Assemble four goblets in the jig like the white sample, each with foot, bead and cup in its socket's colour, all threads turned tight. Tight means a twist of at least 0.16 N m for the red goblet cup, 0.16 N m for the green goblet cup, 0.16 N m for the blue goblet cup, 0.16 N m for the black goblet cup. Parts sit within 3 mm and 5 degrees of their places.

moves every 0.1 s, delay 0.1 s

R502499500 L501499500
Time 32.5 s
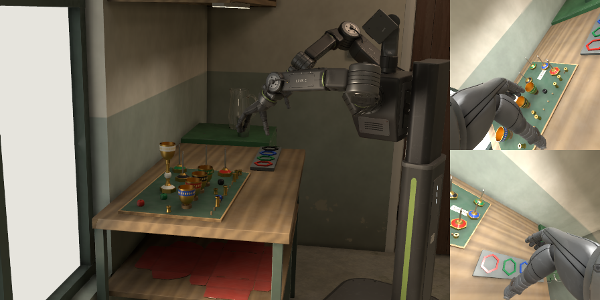C513 R556593834500600500418500557081t513490603i518589604m503590605r489590602l476588586e629525870 L528601740500600500582500443081t513510603i518411604m503411605r489410602l476412586e605550680

B502505497
B507516489
B513529480
B518539473
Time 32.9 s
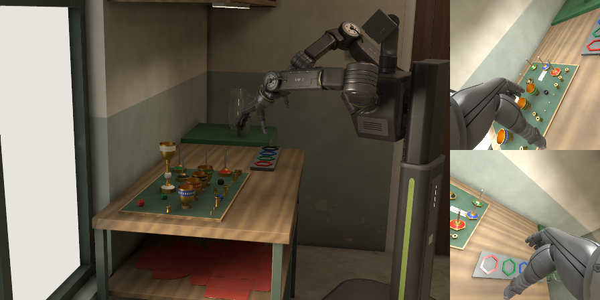C513 R554593834500600500419500558081t513490603i518589604m503590605r489590602l476588586e627525868 L525600741500600500581500442081t513510603i518411604m503411605r489410602l476412586e601550679

B520543471
B518539474
B512528482
R506498503 L507496503 B506513491
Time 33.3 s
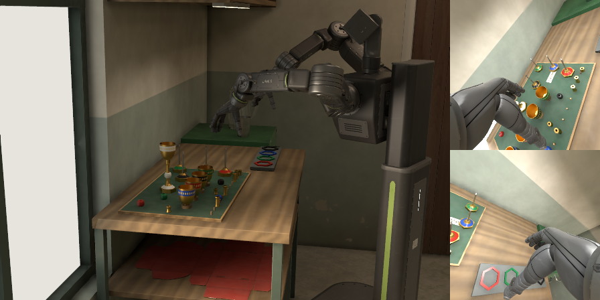C513 R540594832501600500423501564081t513490603i518589604m503590605r489590602l476588586e618525862 L504602742501600500577499436081t513510603i518411604m503411605r489410602l476412586e577550675

hold
hold
hold
hold
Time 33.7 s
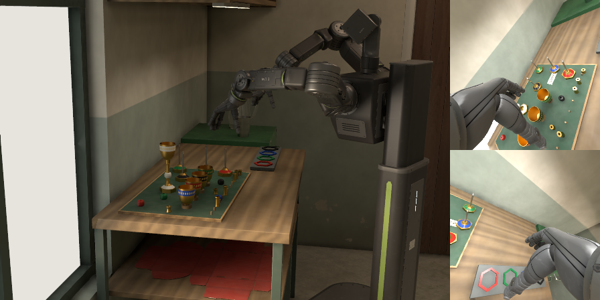C513 R541593834500600500424500565081t513490603i518589604m503590605r489590602l476588586e617524861 L505600744500600500576500435081t513510603i518411604m503411605r489410602l476412586e573549674

hold
hold
hold
hold
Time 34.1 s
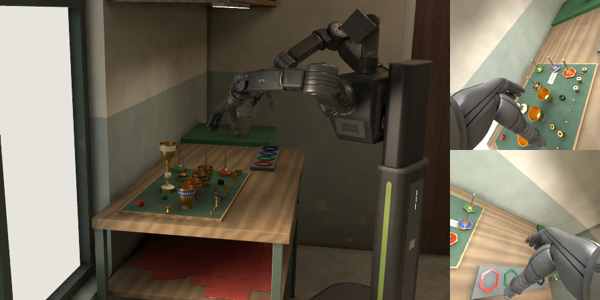C513 R540593833500600500424500565081t513490603i518589604m503590605r489590602l476588586e617525861 L503601743501600500576500435081t513510603i518411604m503411605r489410602l476412586e573550674

hold
hold
hold
Li499500500m500506500r500501500
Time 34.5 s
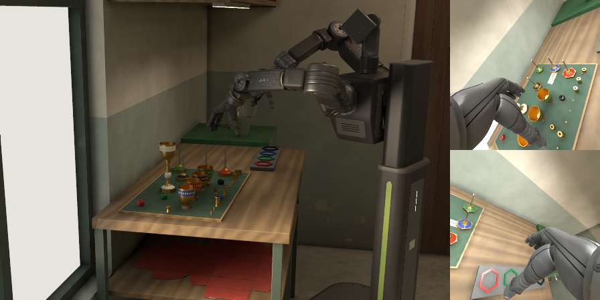C513 R540593833500600500424500565081t513490603i518589604m503590605r489590602l476588586e617525861 L504601743500600500576500435081t513510603i518411604m503411605r489410602l476412586e573550674

Li498500500m500528495r500517501l501507503
Li496500500m501547477r501544490l503531505
Li496500500m502542464r502552464l506551488
Lm502522468r502535457l505544464
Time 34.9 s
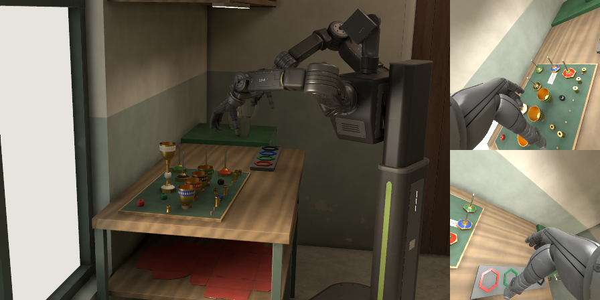C513 R540593833500600500424500565081t513490603i518589604m503590605r489590602l476588586e617525861 L504601743500600500576500435067t513510603i515411604m503451591r490444598l478434591e573550674

Lm501506482r501511467l504521461
Lm500502493l500503477
Lm500501495r500500496
Lr500500498
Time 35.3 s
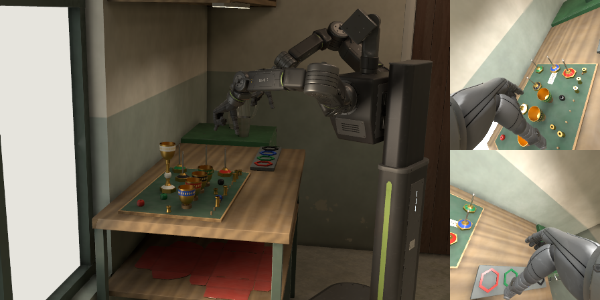C513 R540593833500600500424500565081t513490603i518589604m503590605r489590602l476588586e617525861 L504601743500600500576500435060t513511603i513412604m505463565r491466557l482468552e573550674

L496500501502499500500l500500499
L485503504506496498500e486517499
L468509509511491495500e470534501
L452515518516488492500e454548507
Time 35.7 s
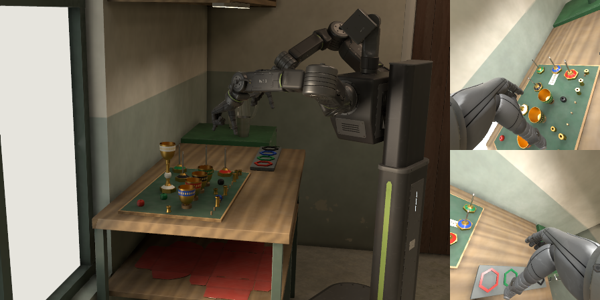C513 R540593833500600500424500565081t513490603i518589604m503590605r489590602l476588586e617525861 L501602744502600503577501437060t513511603i513412604m505464562r491466556l482468550e572551674

L441520529517486490500e442552517
L438520540516486490500e435550528
L443517546512488491500e438539535
L455511544507491494500e449525536
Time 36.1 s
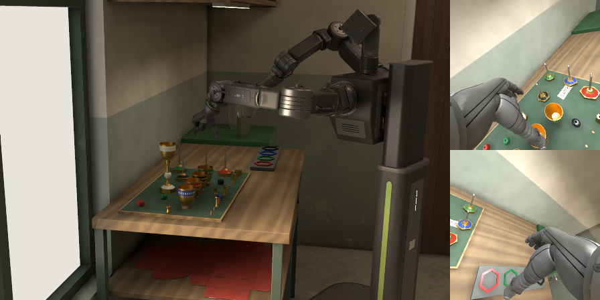C513 R540593833500600500424500565081t513490603i518589604m503590605r489590602l476588586e617525861 L483608753511597522586502449060t513511603i513412604m505464562r491466556l482468550e556566678

L470505532504494496500e465513528
L485501518e481506516
Le492503507
L499499502500499501500
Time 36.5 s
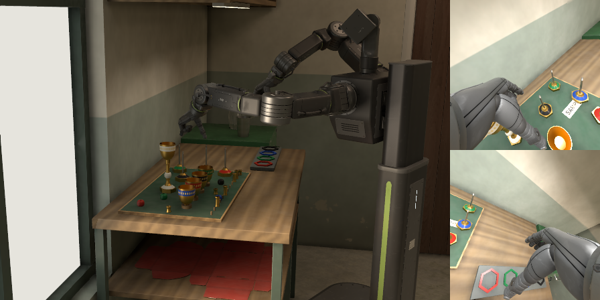C513 R540593833500600500424500565081t513490603i518589604m503590605r489590602l476588586e617525861 L473610763515595528589499454060t513511603i513412604m505464562r491466556l482468550e542572688

hold
hold
R502499502 L501500502i500501500
R508499507 L497504504501499500500t500494501i500505501
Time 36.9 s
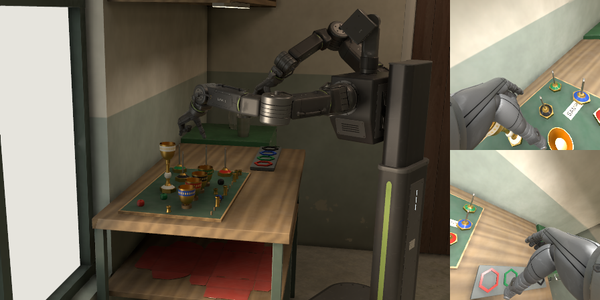C513 R540593833500600500424500565081t513490603i518589604m503590605r489590602l476588586e617525861 L473610763514595528589500455060t513511603i513413604m505464562r491466556l482468550e542573688

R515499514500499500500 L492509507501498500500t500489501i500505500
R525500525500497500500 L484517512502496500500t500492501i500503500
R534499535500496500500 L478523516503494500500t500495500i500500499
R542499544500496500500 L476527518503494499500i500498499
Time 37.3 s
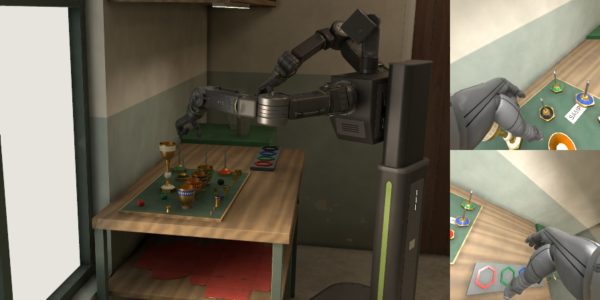C513 R544593836500600500423500564081t513490603i518589604m503590605r489590602l476588586e620524864 L471612765514595529590500456046t513501604i513422607m505464562r491466556l482468550e540574690

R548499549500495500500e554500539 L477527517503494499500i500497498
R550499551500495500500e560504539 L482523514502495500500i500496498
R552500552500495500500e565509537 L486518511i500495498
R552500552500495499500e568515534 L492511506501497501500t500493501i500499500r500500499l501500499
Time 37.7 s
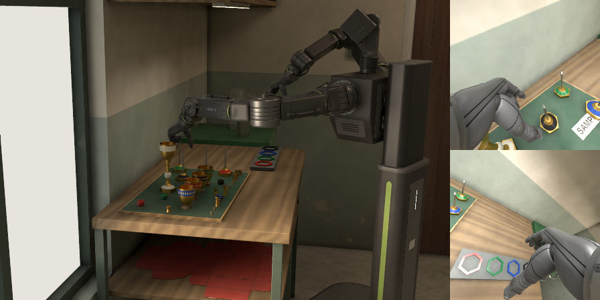C513 R559593853499600500420500559081t513490603i518589604m503590605r489590602l476588586e637524877 L462622771514593533593500462044t513500604i513423607m505464562r491466556l482468550e534577697

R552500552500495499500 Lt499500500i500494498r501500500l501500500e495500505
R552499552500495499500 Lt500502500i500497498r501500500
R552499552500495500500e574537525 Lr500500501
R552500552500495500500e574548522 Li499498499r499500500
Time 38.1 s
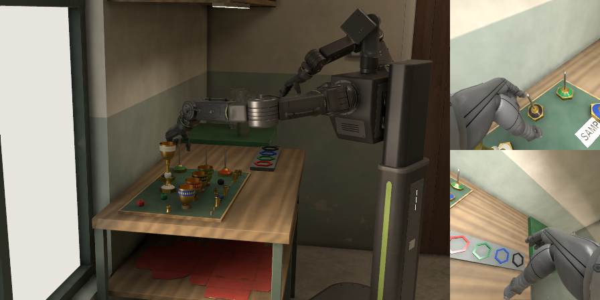C513 R575593869499600500416500555081t513490603i518589604m503590605r489590602l476588586e659530887 L461624772512593534593501464044t513499605i513422607m505464562r492466555l482468550e533577699

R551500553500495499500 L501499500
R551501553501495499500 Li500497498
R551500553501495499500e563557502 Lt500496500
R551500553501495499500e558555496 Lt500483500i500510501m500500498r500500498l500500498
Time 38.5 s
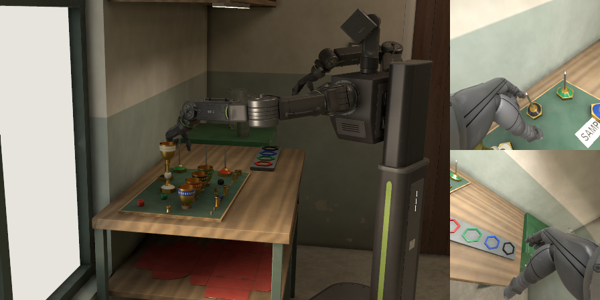C513 R591593885499600499413500550081t513490603i518589604m503590605r489590602l476588586e683545893 L461624772512593534593501464044t513500605i513423607m505464562r491466556l482468550e533577699

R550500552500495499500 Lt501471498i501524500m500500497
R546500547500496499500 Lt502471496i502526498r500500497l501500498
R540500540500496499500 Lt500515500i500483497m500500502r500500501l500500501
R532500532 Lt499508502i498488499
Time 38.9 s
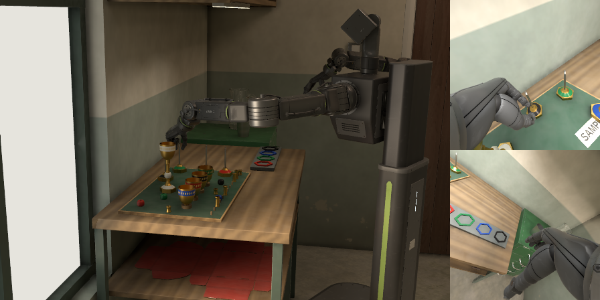C513 R606593901499600499411500545081t513490603i518589604m503590605r489590602l476588586e700562891 L461624772512593534593501464003t514472603i514450607m505464560r491466553l482467548e533577699

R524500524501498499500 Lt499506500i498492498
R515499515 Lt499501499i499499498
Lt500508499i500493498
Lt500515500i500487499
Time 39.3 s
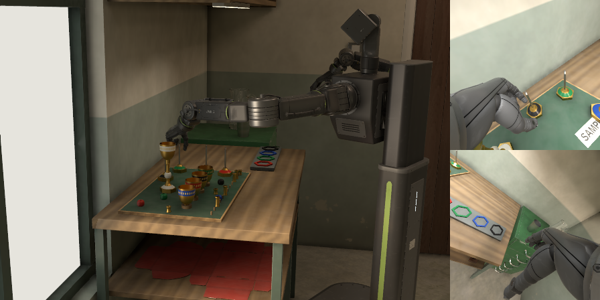C513 R613593909500600500410500543081t513490603i518589604m503590605r489590602l476588586e706569888 L461624772512593534593501464023t513485604i512435606m505464562r491466555l482467550e533577699

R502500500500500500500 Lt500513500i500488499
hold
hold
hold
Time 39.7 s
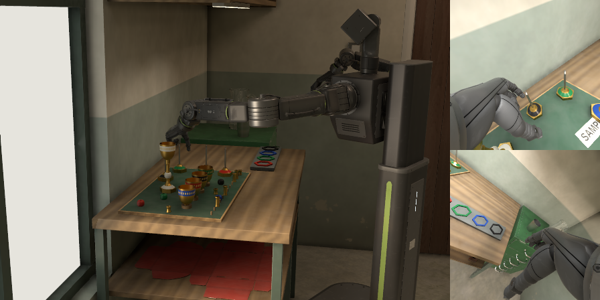C513 R613593909500600500410500543081t513490603i518589604m503590605r489590602l476588586e706569888 L461624773512593534593501464045t513500604i512421605m505464562r491466555l482467550e533577699

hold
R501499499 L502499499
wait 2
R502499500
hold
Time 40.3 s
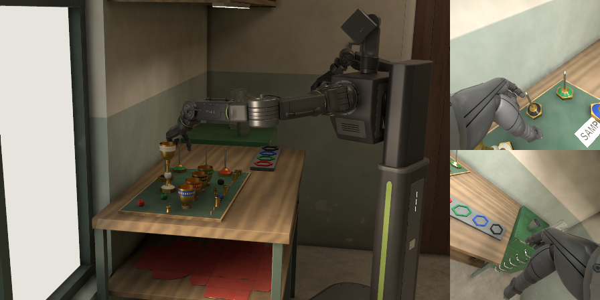C513 R613593909500600500410500543081t513490603i518589604m503590605r489590602l476588586e706569888 L461624772512593534593501464045t513500604i512421605m505464562r491466555l482467550e533577699

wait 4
L501499500
hold
hold
L500497500500496500500
L499495500501491499500
L497493500502485499500
L496491500503480499500
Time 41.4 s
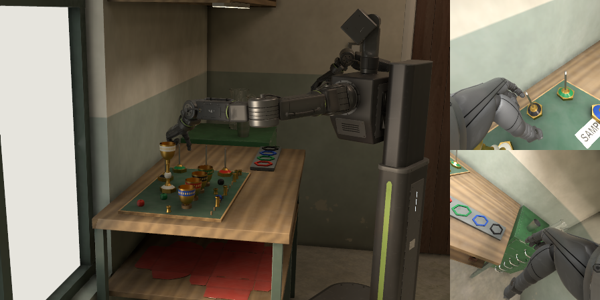C513 R614593909500600500410500543081t513490603i518589604m503590605r489590602l476588586e706569888 L461623772511593534595500467045t513500604i512421605m505464562r491466555l482467550e533577699

L496491500503477500500
L496491500503475500500
L496491501503475500500
L496492501503475500500
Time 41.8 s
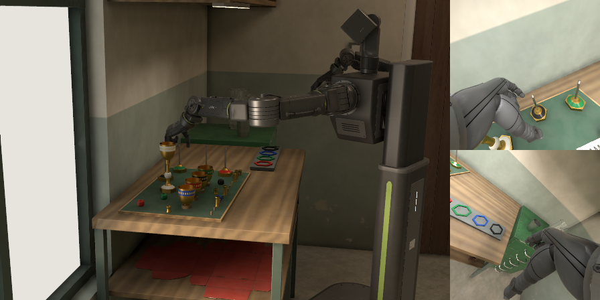C513 R614593909500600500410500543081t513490603i518589604m503590605r489590602l476588586e706569888 L459621773504592539600500490045t513500604i512421605m505464562r491466555l482467550e533577698

L496494501503476501500
L497496501503477501500
L497500501503477501500
L497503501503477501500
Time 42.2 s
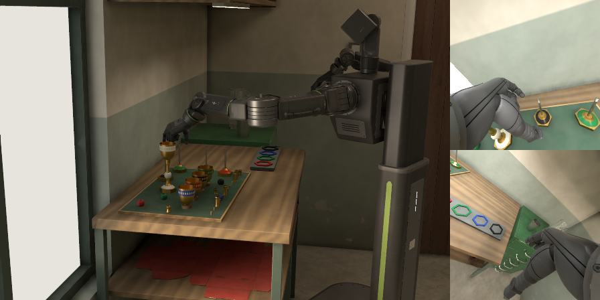C513 R614593909500600500410500543081t513490603i518589604m503590605r489590602l476588586e706569888 L457619773493591541599500517045t513500604i512421605m505464562r491466555l482467550e532577700

L497506501503476501500
L497508501503476502500e491503514
L497508501503476502500e491503515
L496508501503478502500e490503517
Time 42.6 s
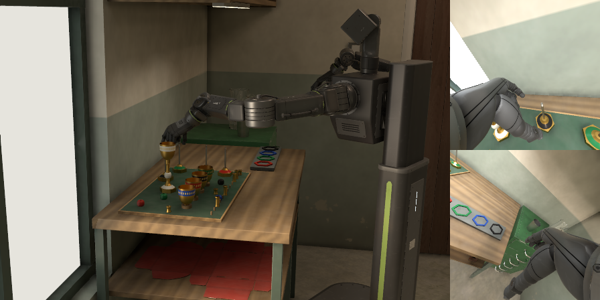C513 R614593909500600500410500543081t513490603i518589604m503590605r489590602l476588586e706569888 L456621774481589541591500541045t513500604i512421605m505464562r491466555l482467550e530578703

L497508501502481502500
L497507501501485501500
L498505500501490501500
hold
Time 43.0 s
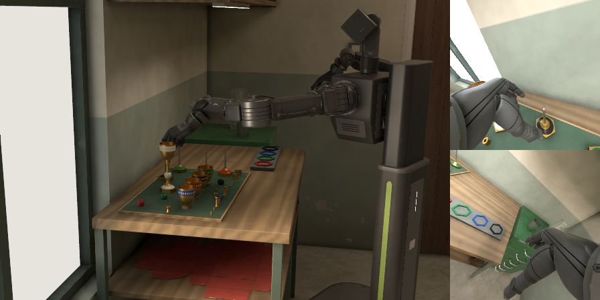C513 R614593909500600500410500543081t513490603i518589604m503590605r489590602l476588586e706569888 L454623774471588538580500560045t513500604i512421605m505464562r491466555l482467550e527579708

hold
L501499500
hold
hold
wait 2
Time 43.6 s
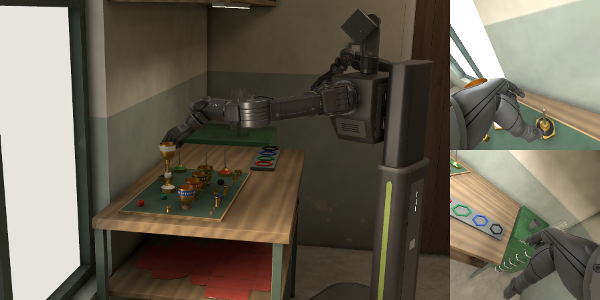C513 R614593909500600500410500543081t513490603i518589604m503590605r489590602l476588586e706569888 L453624774469587537577500564045t513500604i512421605m505464562r491466555l482467550e527580709

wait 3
L499507501
L497516503
L494528506
L492537509
L490545511
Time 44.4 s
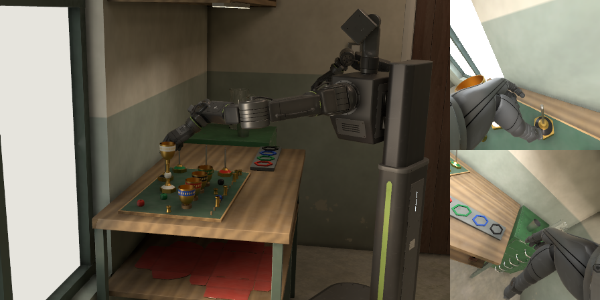C513 R614593909500600500410500543081t513490603i518589604m503590605r489590602l476588586e706569888 L453628775469587537577500564045t513500604i512421605m505464562r491466555l482467550e526581711

L490549512
L492547510
L494542507
L497533504e497511515
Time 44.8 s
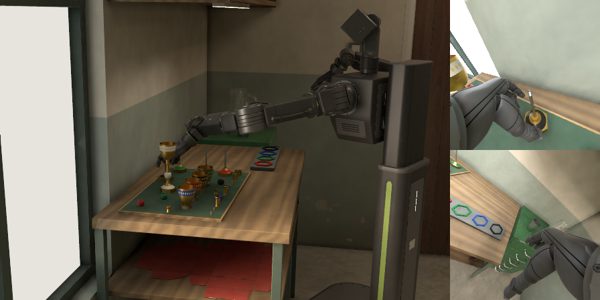C513 R614593909500600500410500543081t513490603i518589604m503590605r489590602l476588586e706569888 L449643779469588537577500564045t513500604i512421605m505464562r491466555l482467550e524587717

L499525502t500499500i500501500
L500516501t500494501i500506501m500500499
L500510500t500498500i500502500m500499500
L501506500t500496500i500504500
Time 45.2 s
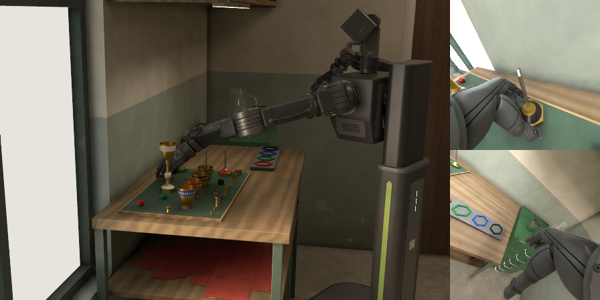C513 R614593909500600500410500543081t513490603i518589604m503590605r489590602l476588586e706569888 L448652780469587537577500564043t513498605i512423605m505464562r491466555l482467550e523590721

Lt500502500i500499500m500500501
Lt500502500
L500499499t500499500i500503500
hold
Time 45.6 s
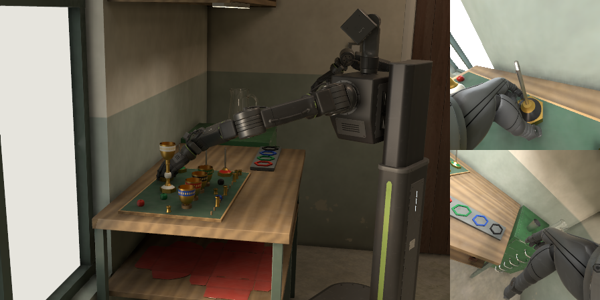C513 R614593909500600500410500543081t513490603i518589604m503590605r489590602l476588586e706569888 L448654780469587537577500564039t513496605i512426606m505463563r491466555l482467550e523591722

Lt500497500
Lt500497500i500504500
Lt500497500i500504500
Lt500497500i500501500
Lt500497500i500498500
Lt500498500i501504500m500500499
Lt500489499i501513499m500500498r500500499l500499499
Lt501481498i502522497m500500497r500500497l501500498
Lt501478497i502522496l501500498
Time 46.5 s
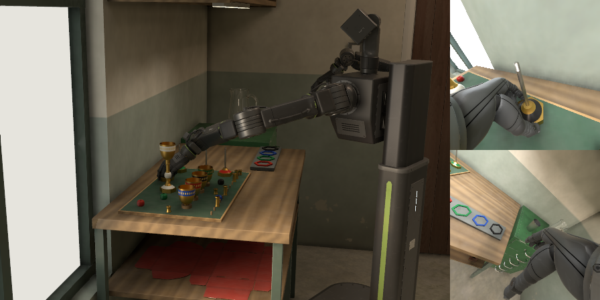C513 R614593909500600500410500543081t513490603i518589604m503590605r489590602l476588586e706569888 L448654780469587537577500564032t512492605i513432605m505463561r491466554l482467549e523591722

Lt502476496i503524495m500500497l501500498
Li502523495r500500498l501500498
Lm500500497r500500498
Lr500500498l500500498
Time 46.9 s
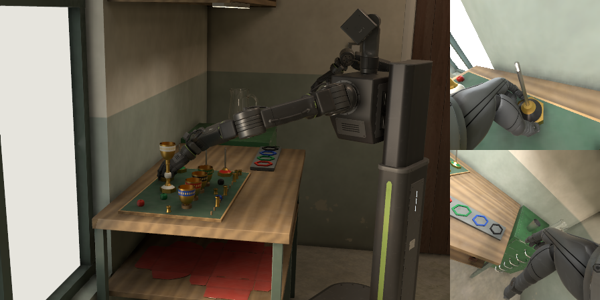C513 R614593909500600500410500543081t513490603i518589604m503590605r489590602l476588586e706569888 L448654780469587537577500564031t513491605i513432605m505463558r492467551l483467547e523591722

Lm500500497r500500498l500500498
hold
L501494500
L501486500m500499498r500499498l500499499
L503473505
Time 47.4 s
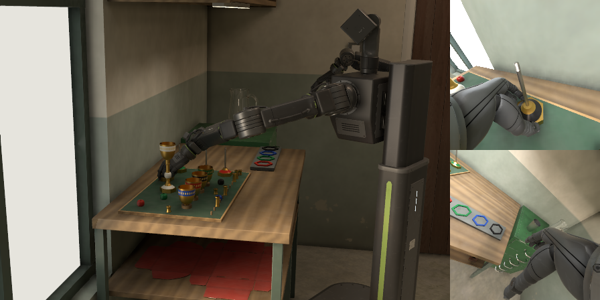C513 R614593909500600500410500543081t513490603i518589604m503590605r489590602l476588586e706569888 L448653780469587537577500564031t513491605i512432605m505463555r492467549l482467544e523591722

L507461512
L511452523499502500500
L515447532499506500500
L518445539500509500500
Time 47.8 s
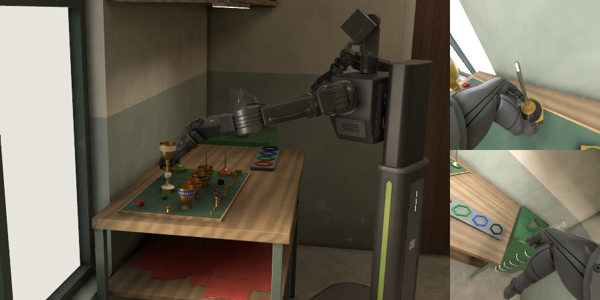C513 R614593909500600500410500543081t513490603i518589604m503590605r489590602l476588586e706569888 L450642784469587537577500563031t513491605i512432605m505462553r492466548l482466544e523588721

L520445543500512500500e494482511
L523450546500513500500
L525459549500515500500
L528472553500516500500
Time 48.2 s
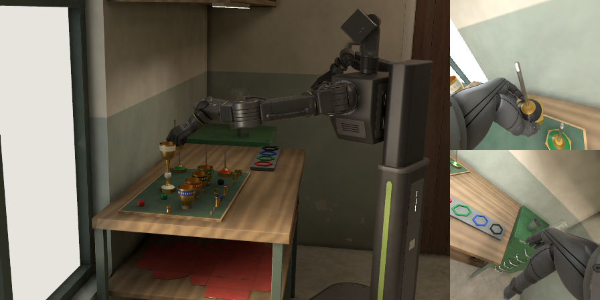C513 R614593909500600500410500543081t513490603i518589604m503590605r489590602l476588586e706569888 L456625798474588541585501553031t513491605i512432605m505462553r492466548l482466544e521583724

L531486557500518500500
L535497560500519500500
L537504561501519500500e495503533
L539508561501519500500
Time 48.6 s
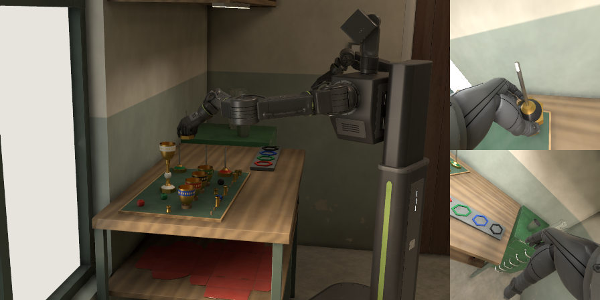C513 R614593909500600500410500543081t513490603i518589604m503590605r489590602l476588586e706569888 L466621817482588544593501536031t513491605i512432605m505462553r492466548l482466544e520582731

L540509560501519499500
L541509558500519500500
L542510557500520500500e501507535
L543510556500520500500e502506537
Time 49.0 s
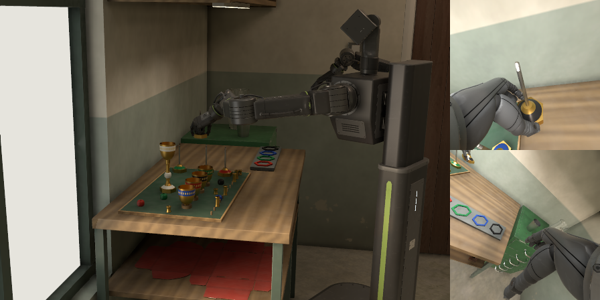C513 R614593909500600500410500543081t513490603i518589604m503590605r489590602l476588586e706570888 L479624836492588547599500516031t513491605i512432605m505462553r492466548l482466544e519584742

L545510556501520500500e503505539
L546510555501519500500
L547510554501519500500
L548509553500519499500t500476496r500499499l500499499
